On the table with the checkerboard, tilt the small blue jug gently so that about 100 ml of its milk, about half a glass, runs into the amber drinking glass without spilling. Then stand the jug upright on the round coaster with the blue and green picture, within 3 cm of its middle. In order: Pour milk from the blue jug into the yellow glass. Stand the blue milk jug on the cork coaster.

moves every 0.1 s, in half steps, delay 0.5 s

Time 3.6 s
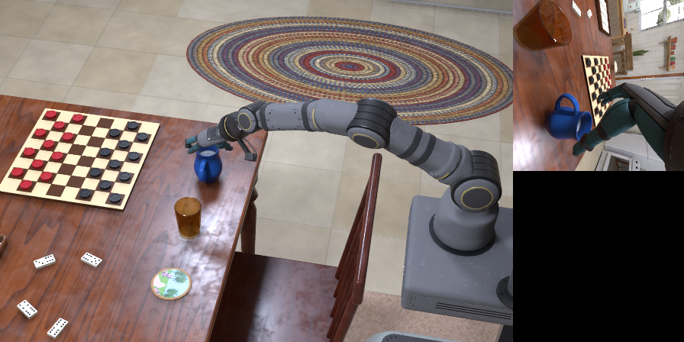C543 R469854646497586551400500495080t513490603i518589604m503590605e556782586

R499562540
R499554536
R500544530
R499536522
R500522514
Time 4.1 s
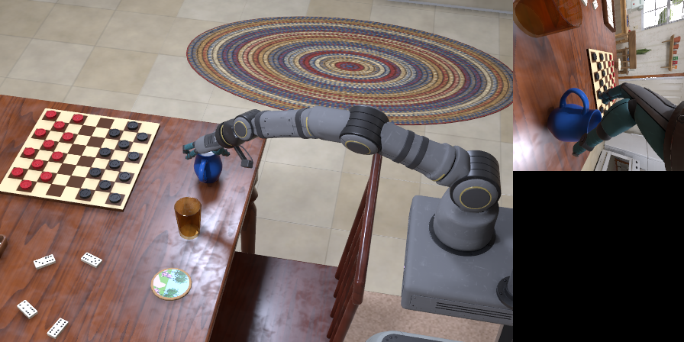C543 R466864651498585552400500495080t513490603i518589604m503590605e553791590

hold
hold
R500500502500498500500i500498501m500497500
Ri500495501m500495500
Rm500495500
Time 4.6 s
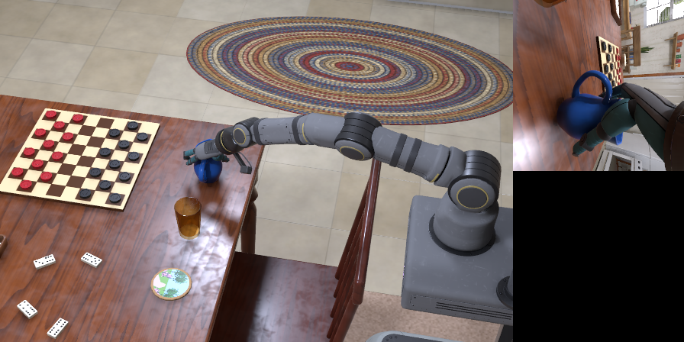C543 R466876658498585552400500495080t513490603i518589604m503590605e552802597

R500500500i500495500m500495500
Ri500495500m500495500
Ri500495500m500495500
Ri500495500m500495500
Ri500495500m500495500
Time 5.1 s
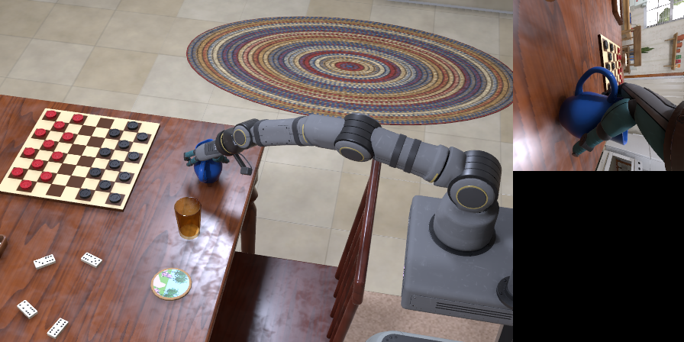C543 R466877658497585552400500495080t513489603i518587605m503587605e552803598

Ri500501500m500495500
Ri500501500m500495500
Rm500495500
Rm500495500
Rt500507502i500495501m500498500
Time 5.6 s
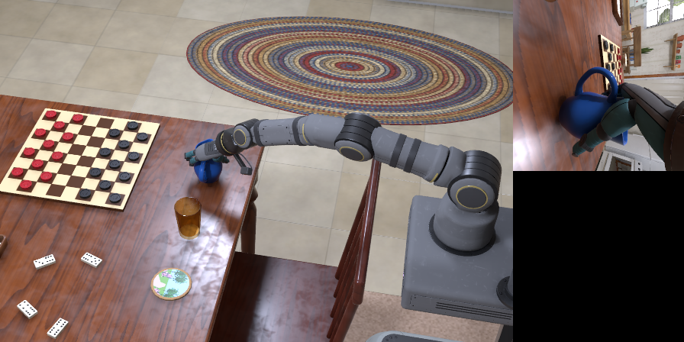C543 R466877658497585552400500494077t513489603i518579605m504579605e552803598

Rt500522504i500486501m500494499
Rt501535503i499478499m500490498
Rt501534501i499475498m500487498
Rt501533500i500472497m501484497
hold
Rm501484497
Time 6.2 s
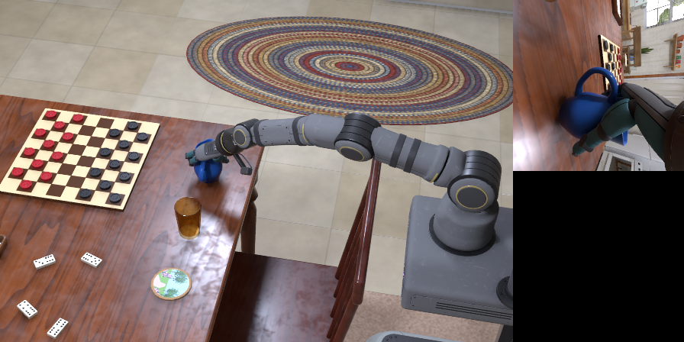C543 R466877658497585552400500494073t513490603i518578605m503573605e552803598

Ri499472496
hold
hold
R502488502
R502474500500500500500
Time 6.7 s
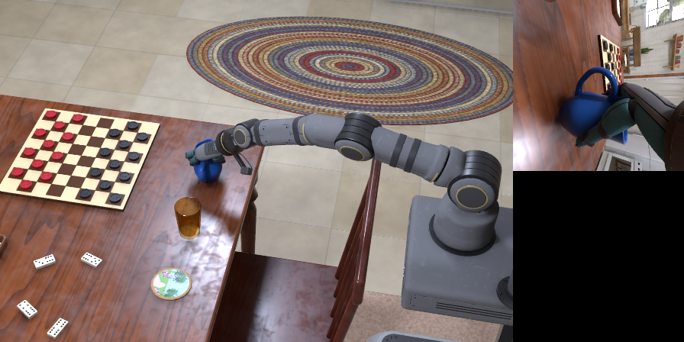C543 R466877658497585553400500494063t513499606i518577606m503572605e552803598

R499448496
R496424488502498502500
R495404474500496502500
R495396458500494500500
R492398437500492500500
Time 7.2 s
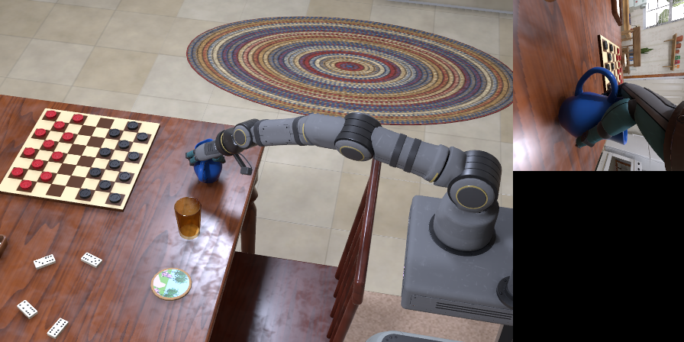C543 R466877658497585553400500494063t513499606i517576606m503572605e552803598

R488408419500492500500e510438436
R486424403498492502500
R482440391496492502500
R483454383492492501500t500531500
R482466379488492502500
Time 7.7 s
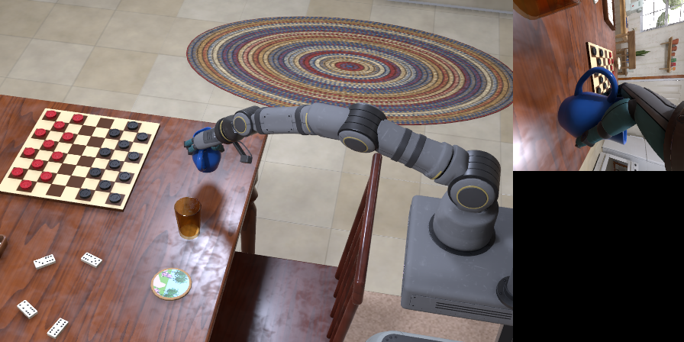C543 R465863655495585553400499492063t513498606i518576606m504572606e554792595

R482476379484492500500
R482484379482492500500
R482490379480492501500
R482496379478492501500
R483502383476492501500
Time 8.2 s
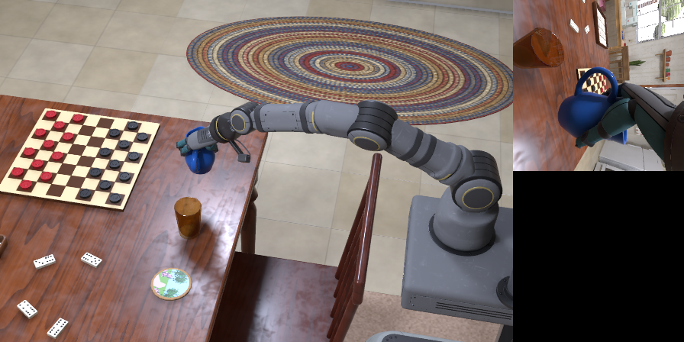C543 R462848635491585551401498486063t513498606i518576606m504572606e557781582

R484510393476494501500
R487518417480496501500e496508482
R493522444486496502500e495510489
R496518472492498501500
R501508490
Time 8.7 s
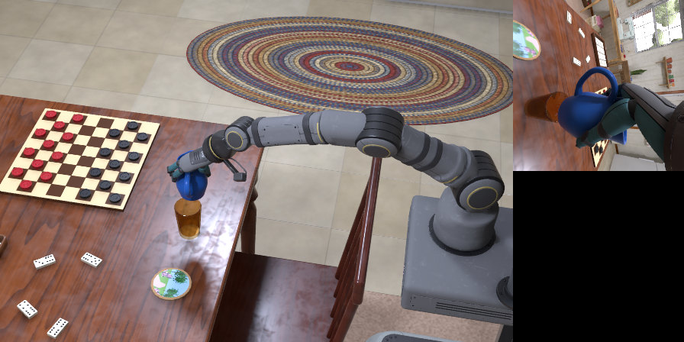C543 R458845609488591540402495481063t512498606i518576606m504572606e559777573

hold
R502496500498500500500
hold
hold
R500502500494500501500
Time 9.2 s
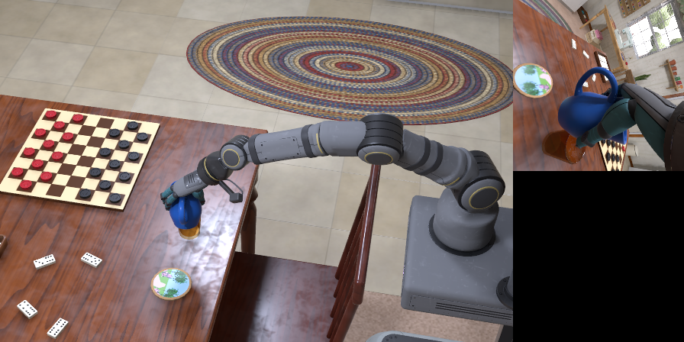C543 R456849593486595527403492479063t512498605i518576606m504572606e558779569

R500510500488500502500t502530500m500486497
R500518500480500503500
R500524500476500501500
R498526500472502502500
R498530500470502502500
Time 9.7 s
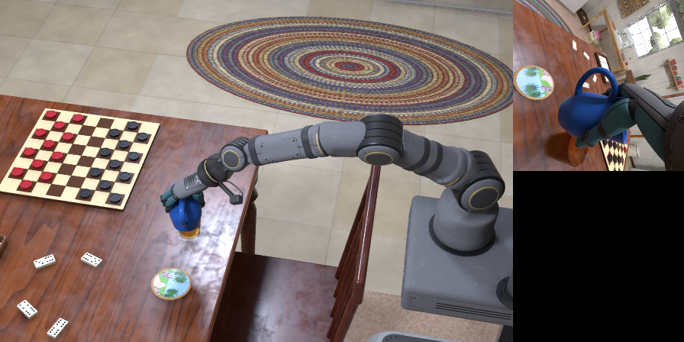C543 R456850592486595527403492479063t512498605i518576606m504572606e558779569

R498530500468502502500
R498528502468500502500
R498526502466500502500t502536499i500474497
R501524504468500502500
R501516506470500504500
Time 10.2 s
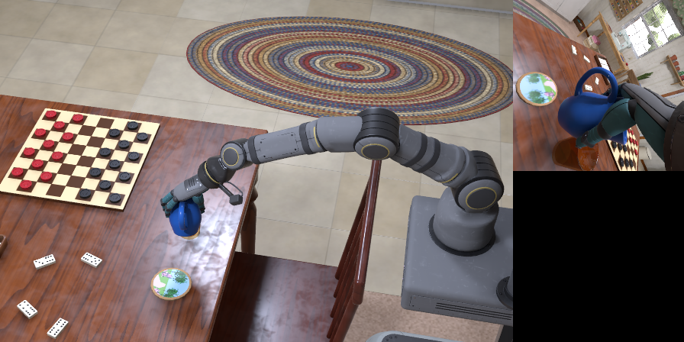C543 R455854591486598514403489480063t512498605i518575606m503571606e557780575

R501506506472500504500
R501498506476500501500
R501496504478500501500
R501494504480500501500
R502496504482502500500
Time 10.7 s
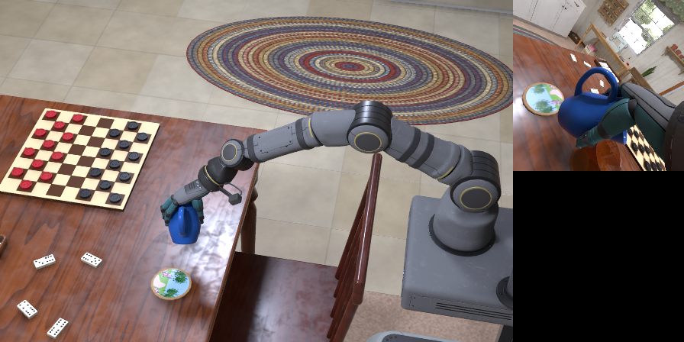C543 R455861591485599492403484484062t512498605i518576606m503571606e555784585

R502496502484500500500
R502494502486500500500
R500494502488500502500
R500496502490500501500
R502496502490500501500
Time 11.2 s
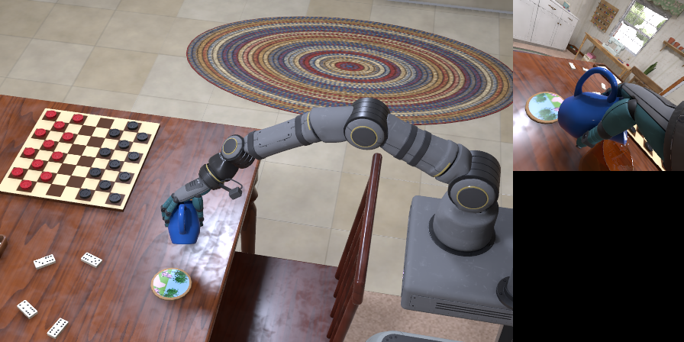C543 R455862591484596475403480487062t512498605i519576606m503571606e555788592

R502496502490500499500
R502496502492500499500
R500496502492500501500
R500496502492500501500
R500494502492500501500
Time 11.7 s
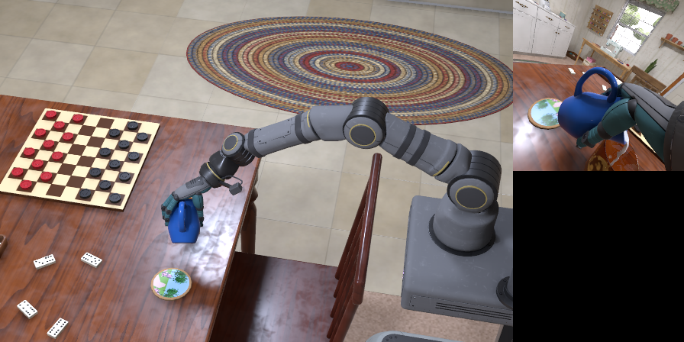C543 R455862591483593466403479489062t512498605i519576606m503571606e555789594

R502494502492500499500
R502494502494500501500
R502494502492500501500
R500494502492500501500
hold
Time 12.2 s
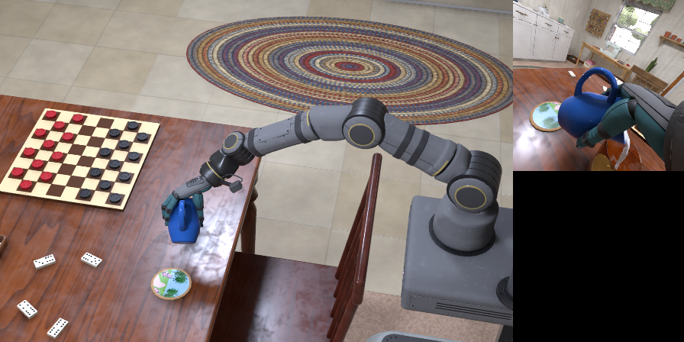C543 R455861591483590461403478491062t511498605i519576606m503571606e555791596

R500494502494500501500
R502496502494500501500
R502496502494500499500
R502496502494500499500
R502494502494500499500
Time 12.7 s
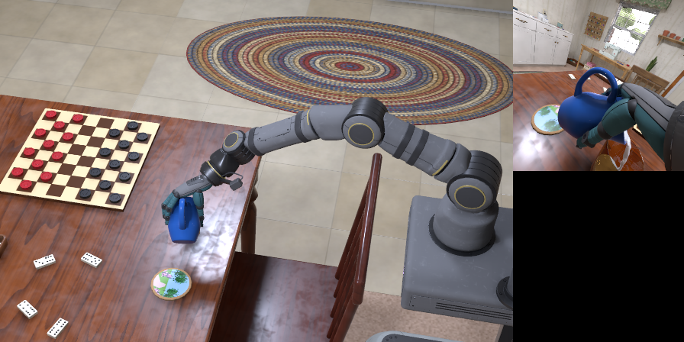C543 R455861591483588456403477492062t511498605i519576606m503571606e555792597

R501494504494500501500
R501494504494500501500
R500496502494500501500
R502496502494500501500
R502496502494500501500
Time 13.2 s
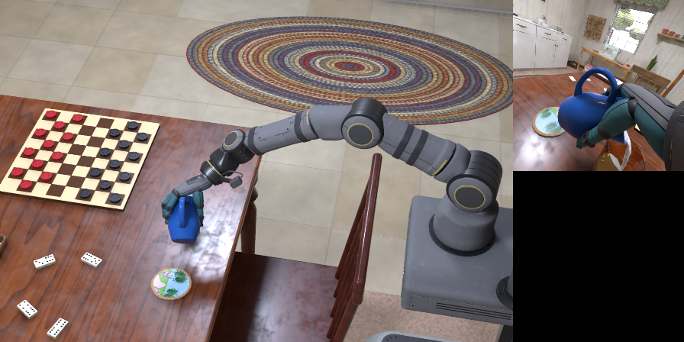C543 R455861591484586452403478493062t511498605i519576606m503571606e555793598

hold
hold
R500496500498500500500
hold
hold
